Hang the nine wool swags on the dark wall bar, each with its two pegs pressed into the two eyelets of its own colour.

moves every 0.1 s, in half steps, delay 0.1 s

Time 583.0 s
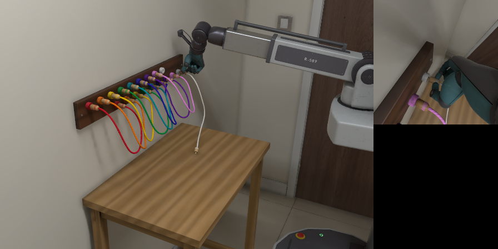C526 R498634658448585490538534586000t515537605i519559603m507532569r492529563l483531556e540588631

R479500512t507529474i508472470
hold
Rt508529472i508472473
hold
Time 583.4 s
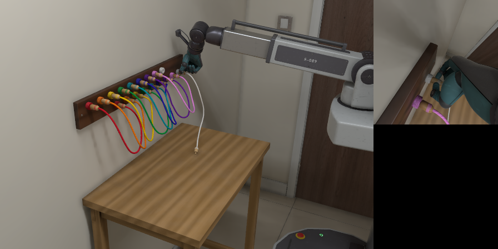C526 R496634659448585490538534586000t515537605i519559603m507532569r492529563l483531556e537588632

hold
R499500503
R506500499
R506500499
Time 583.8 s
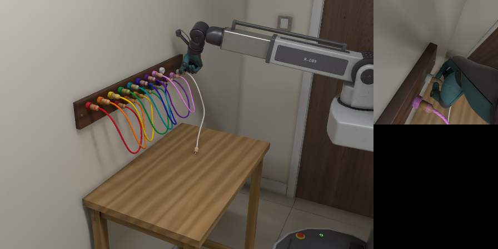C526 R496634659448585490538534586000t515537605i519559603m507532569r492529563l483531556e538588632

Rt506527476i507474478l501500500
Rt505525478i506476480
Rt506528475i507474477
Rt506530471i507472473l501500501
Rt503520486i504482487l500500501
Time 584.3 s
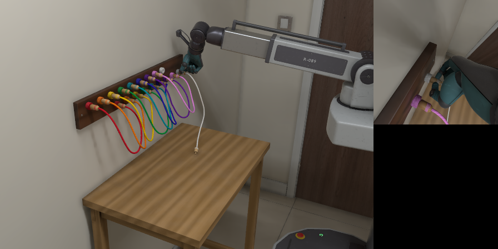C526 R496634659448585489538534586000t516537605i519559603m507532569r492529563l483531556e539588631

Rt500502499i500498499r499500500l499500500
R501498502t500499500i500501500r499500500l500500499
Rr501500500l501500500
R509496496500498500500t500499499i500501500r501500500l501500500
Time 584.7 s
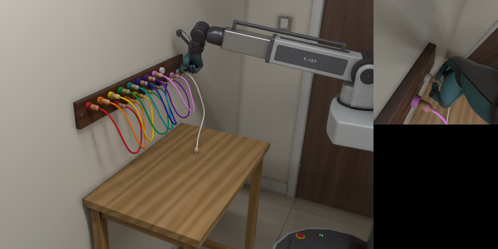C526 R496634659448585490538534586000t516535606i519560603m507532569r492529563l482531555e539588631

R527488486500494500500t500499499i499501500
R546490471500484500500t500495500i499505501
R559508456504470500500t501492500i499508502m500502505r499499505l500500502
R561530451507458501500t501492501m500502507r499501510l499500507
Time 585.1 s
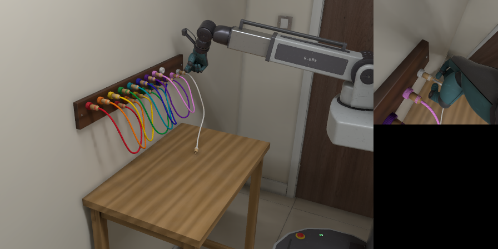C526 R505633653449585485527533590003t516531605i518565604m507533570r493529565l483531556e550588627

R557544451507450501500t501495500i499504501m500502512l499501511
R549552454507446501500t500498499m500502511r499502508
R545556458505444502500m500500507r499502505l500501507
R541556460504442498500m499501505l500501505
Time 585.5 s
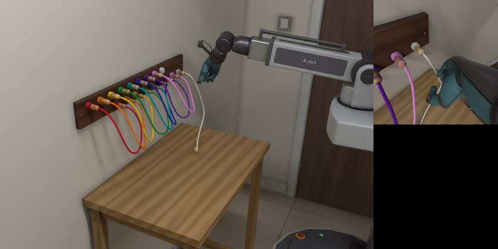C526 R516643642457585471491528596011t517526604i517569605m507535583r491530576l482532567e568598622

R538556463499442492500m499501503r500501502l500501502
R535556465493442485500l500501502
R531558466491440484500
R529560467489436490500m500501501l500500501
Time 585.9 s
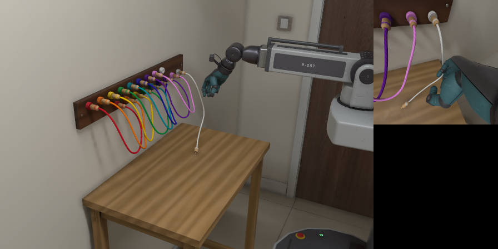C526 R524654634476587457459531586011t517526604i517569605m506536586r491531578l482533569e574604624

R527562468487432499500l500500501
R527564468485432507500
R527566468487434515500
R527570468489436520500
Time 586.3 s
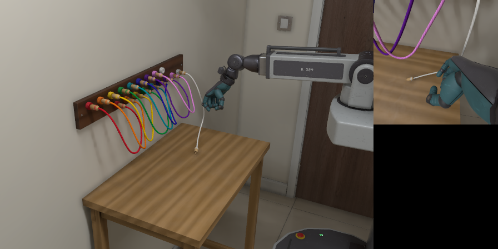C526 R530667626499583444424536554012t517526604i517569605m506536586r491532578l482533570e577614631

R526574469494442525500
R521576469496450526500
R518576472501462526500
R513570479505474522500
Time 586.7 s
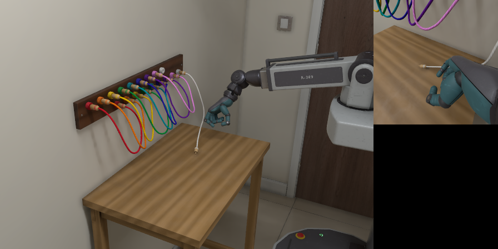C526 R536682619507581442404522519012t517526604i517569605m506536586r491532578l482533570e581630635

R503562488510488517500
R498548495510496513500
R497524499
hold
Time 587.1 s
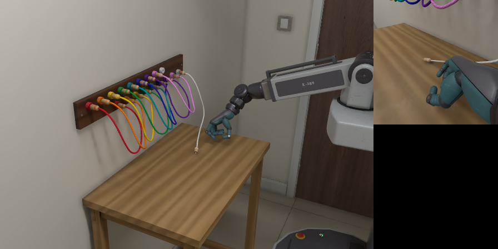C526 R536694617502585448401509511012t517526604i517569605m506536586r491532578l482533570e584642633

hold
R501500478499494494500t500501500i500498500
R500500452500486489500t500502499i500498499
R497500425506484484500t501507498i501493497m500499497r500499497l501499498
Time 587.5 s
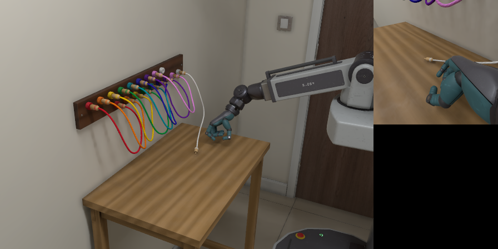C526 R537694612507585448401513507011t517527604i517568605m506536586r491532578l482533570e583642630

R488502414514486483500t500501500i500499500m500500501r500500499l500500501
R459504428522496495500t501505499i501495498m500499499r500499498l501500499
R431506459526508508500t500498501i499503501m500501502r500500501l500501502
R417508500518512516500
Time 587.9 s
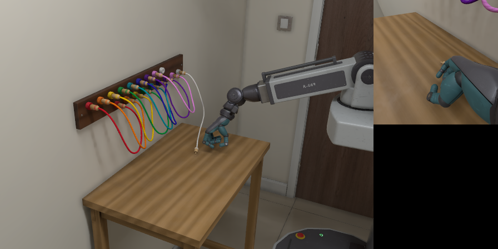C526 R531695599515590459402518504004t518531603i518564604m506535586r491531577l482532569e576639617

R413508530510510517500
R420508542i500501501l500500501
R434508538
R460518524
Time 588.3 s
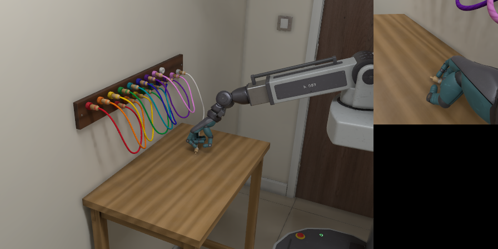C526 R514697603505593465401509511009t517528604i518567605m506537587r491531578l482532570e565641615

R485526511
R499528503
R501526502t500501500i500498499
R499518503t500505500i500495499
